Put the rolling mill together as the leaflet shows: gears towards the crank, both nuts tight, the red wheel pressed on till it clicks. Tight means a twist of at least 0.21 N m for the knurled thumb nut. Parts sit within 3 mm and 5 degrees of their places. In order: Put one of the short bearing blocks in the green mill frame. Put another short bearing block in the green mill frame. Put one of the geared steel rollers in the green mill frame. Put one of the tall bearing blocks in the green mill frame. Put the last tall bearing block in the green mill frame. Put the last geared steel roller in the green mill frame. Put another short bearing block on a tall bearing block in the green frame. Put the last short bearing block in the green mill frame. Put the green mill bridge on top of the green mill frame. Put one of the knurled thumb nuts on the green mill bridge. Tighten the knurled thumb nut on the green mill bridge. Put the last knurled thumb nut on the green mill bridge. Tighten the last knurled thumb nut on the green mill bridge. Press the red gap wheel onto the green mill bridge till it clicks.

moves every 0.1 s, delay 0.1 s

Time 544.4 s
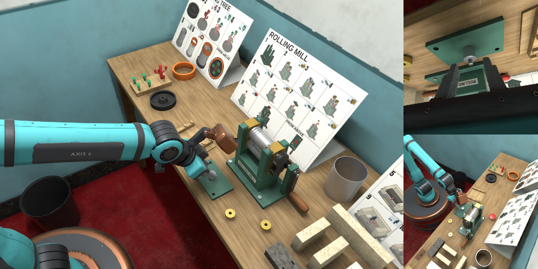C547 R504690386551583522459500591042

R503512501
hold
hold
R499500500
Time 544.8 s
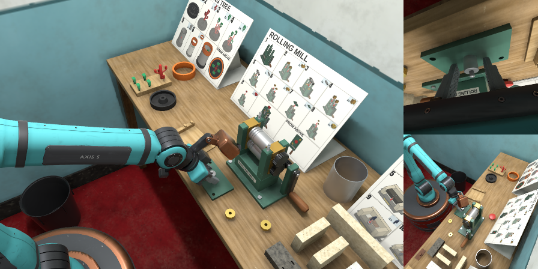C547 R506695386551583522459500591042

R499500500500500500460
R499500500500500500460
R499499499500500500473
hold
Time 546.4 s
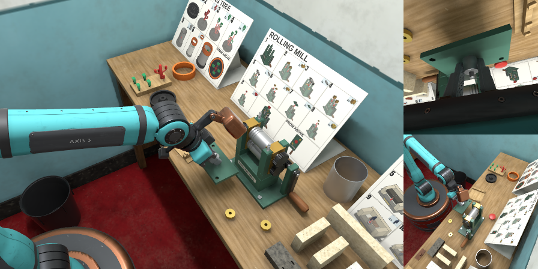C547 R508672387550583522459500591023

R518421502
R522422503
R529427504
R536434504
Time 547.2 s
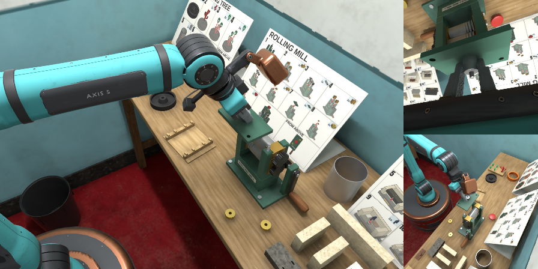C547 R528634389551583522460500592023

R535514504
R522519502
R510515501
hold
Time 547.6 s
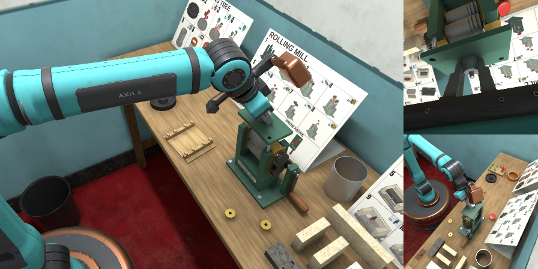C547 R540638391551583522460500592023

hold
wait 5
R497497500
hold
hold
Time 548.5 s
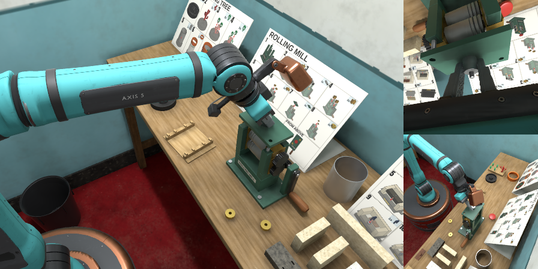C547 R540640391551583522460500592023

R498496500
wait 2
R498497500
R498500500
R498502500
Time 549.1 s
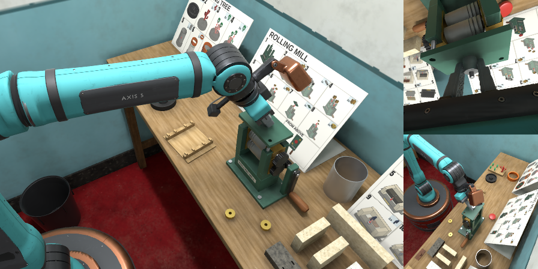C547 R540640391551583522460500592023

R498504500
R499504499
R499504499
R498504499
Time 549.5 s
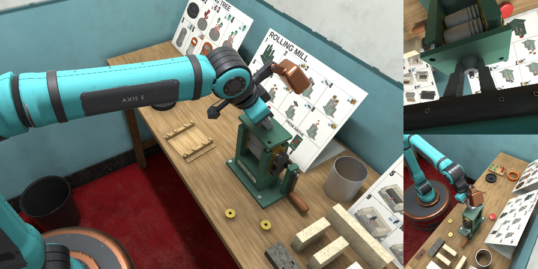C547 R540642391551583522460500592023

R498505500
R498505500
R498505500
R498504500
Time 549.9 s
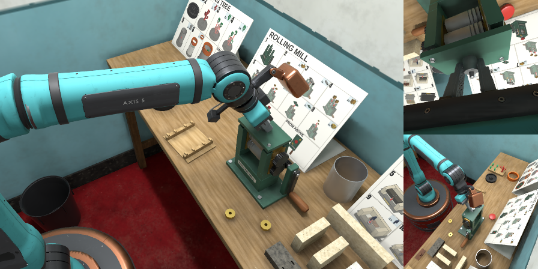C547 R540645391551583522460500592023

R498504500
R498502500
hold
hold
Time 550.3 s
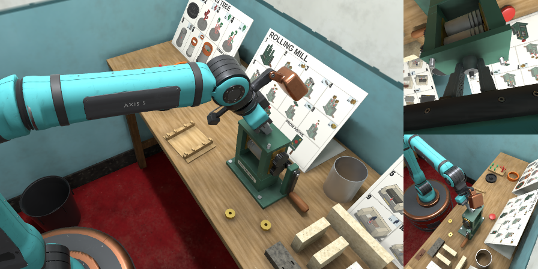C547 R540647391551583522460500592023

R498498499
hold
R498498499500500500500
hold
R498497500
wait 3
R499499500500500500515
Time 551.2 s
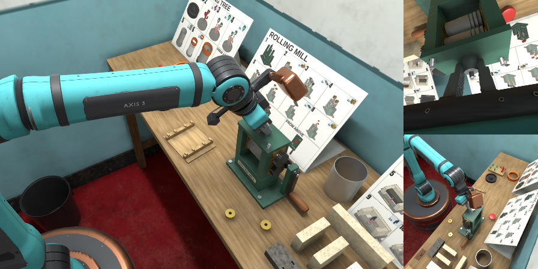C547 R540647391551583522460500592023

hold
hold
hold
hold
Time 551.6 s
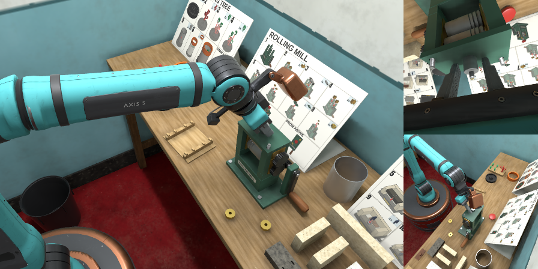C547 R540647391551583522460500592038

hold
R493490496499499500500
R487482492498498500500
R480478486495493500500
R477481480492488501508
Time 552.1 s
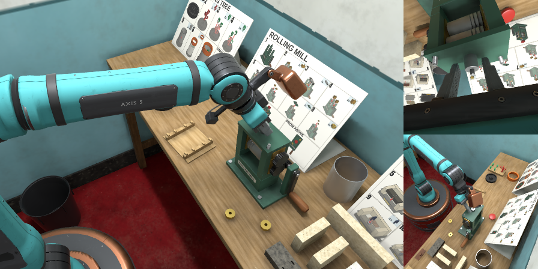C547 R538645390551583522459501591038

R478493473486480501500
R479504467482472502500
R479513461478465503500
R479517456476460504500
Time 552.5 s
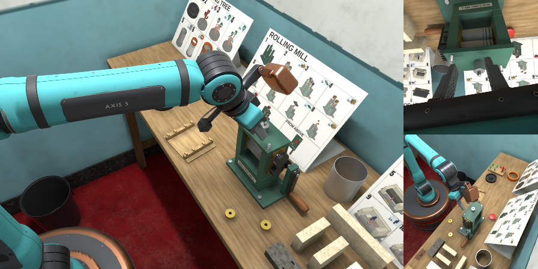C547 R531643381545587520440513579046

R478519454476457505500
R478520453477456505500
R480521454479455506500
R483524456480454507500
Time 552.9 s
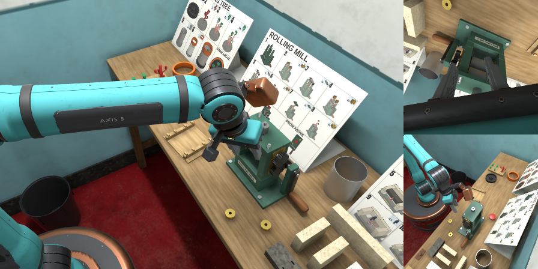C547 R525649367533593515412525539046

R491529459481453508500
R500535463483453508500
R513543468485453509500
R524549474487454510500
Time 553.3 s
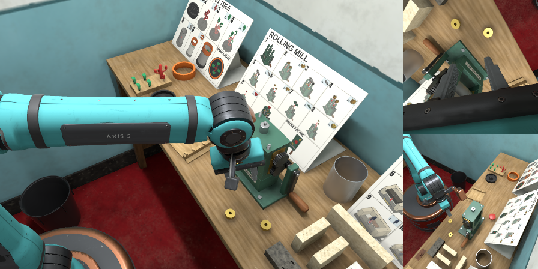C547 R523658355520598509403521486046

R533554480489456510500
R537556484490459509500
R537556488492464508500
R532555490494469507500
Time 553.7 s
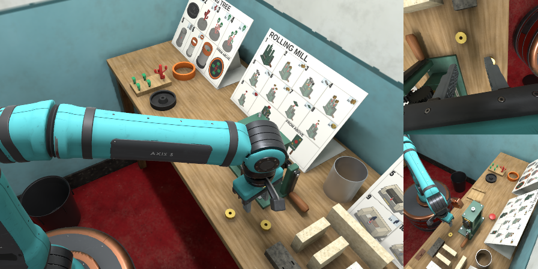C547 R533675348507600504419508441046

R523548494496478506500
R514538496498486504500
R506523498
hold
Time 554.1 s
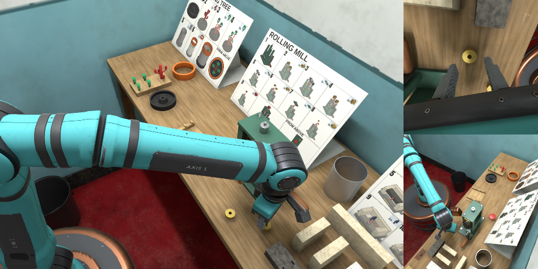C547 R541690346500600500436500423046

hold
hold
hold
R500508500
R500516500
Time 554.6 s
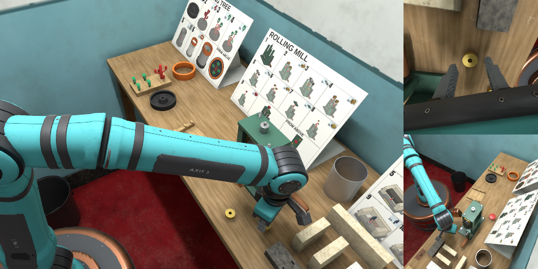C547 R541692346500600500436500423046

R500522500
R499520501
R499513501
hold
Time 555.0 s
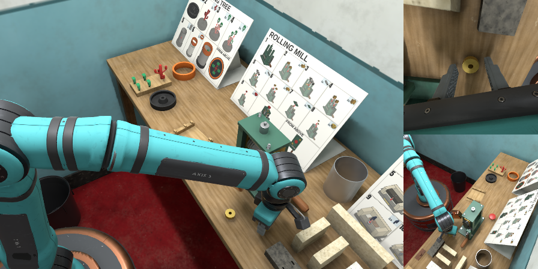C547 R541698346499600500436500423046

R499501500
hold
R498498500500500499460
R498498500500500499460
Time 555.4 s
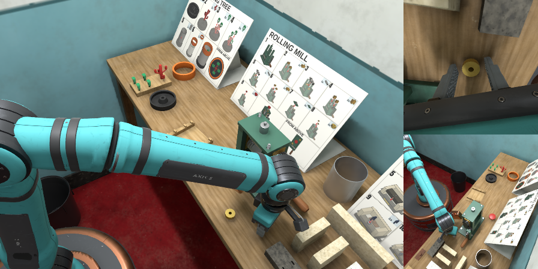C547 R541700346500600500436500423046

R498498500500500499460
R499499500
hold
hold
hold
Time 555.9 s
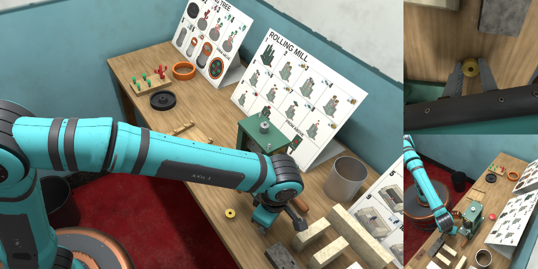C547 R541700346500600500436500423026

R499488500500499500500
R499476501
R499463502500498500500
R498457503500498500500
R498458504500497500500
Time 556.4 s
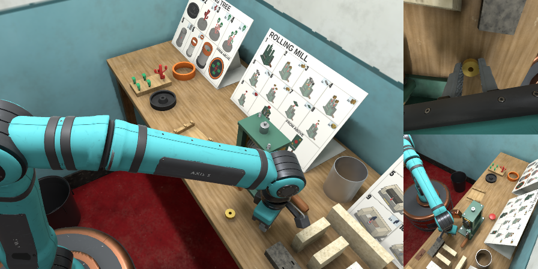C547 R541695346500600500437500422026

R498460505500496500500
R498455508500494500500
R498447511500491500500
R497438515500489500500
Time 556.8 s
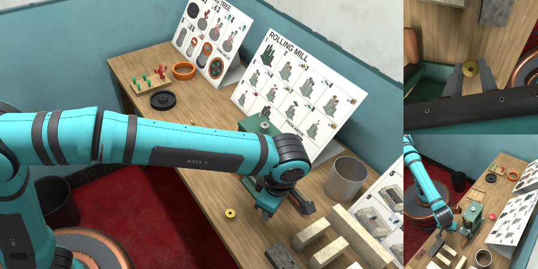C547 R541682348500600500440500420026

R496434518500487500500
R496432522500486500500
R495433525500484500500
R495436531500482500500
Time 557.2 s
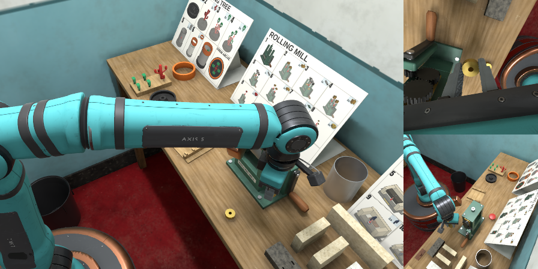C547 R540663353500600500451500413026

R494441536500479500500
R493450541500477500500
R493460543500477500500
R493475539500479500500
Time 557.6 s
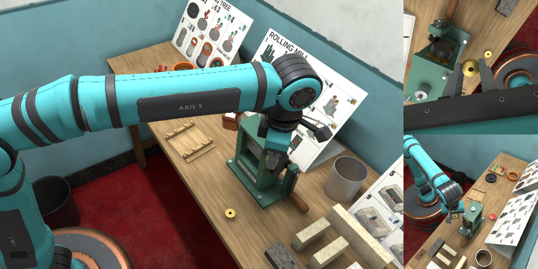C547 R539644363500600500471500404026

R495489533500483500500
R496504523500488500500
R497513514
R497513507
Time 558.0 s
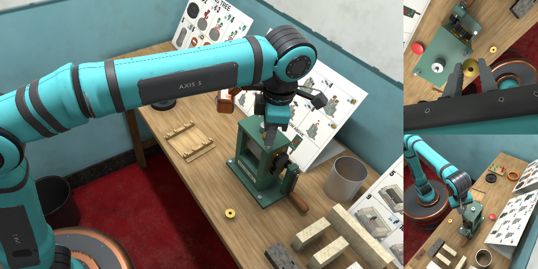C547 R538639374500600500491500400026

R498508503
hold
hold
hold
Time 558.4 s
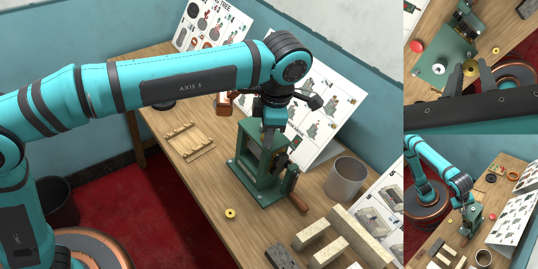C547 R537643376500600500493500400026

hold
R499499500
R501500500
R503502500
R504502500500499500500
R504503500
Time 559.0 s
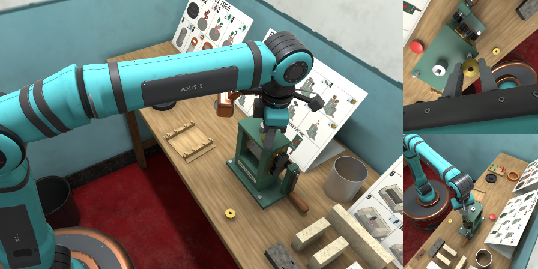C547 R538643376500600500493500400026

R504502500
R503503500
R502504500
R501505500
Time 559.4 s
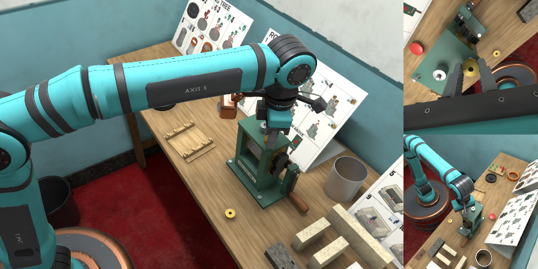C547 R540645376500600500494500400026

R500505500
R499505500
R499505500
R498504500
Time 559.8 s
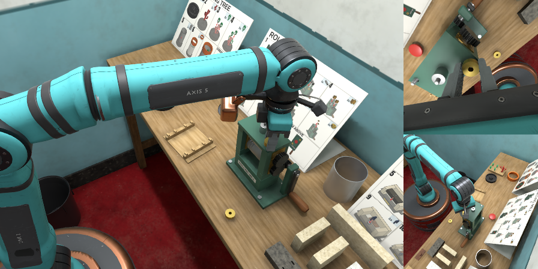C547 R540647376500600500494500400026

hold
hold
R499500500
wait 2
R499499500500523500500
R499499500500546500500
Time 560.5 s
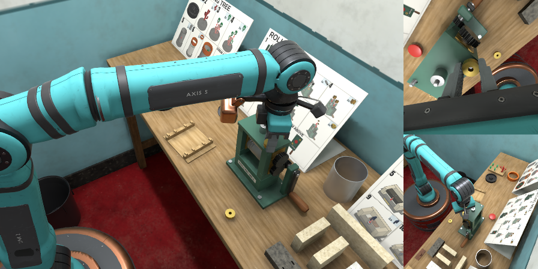C547 R540648376500600500494500400026

R499499500500566500500
R499499500500573500500
R498499500500575500500
R498499500500575500500
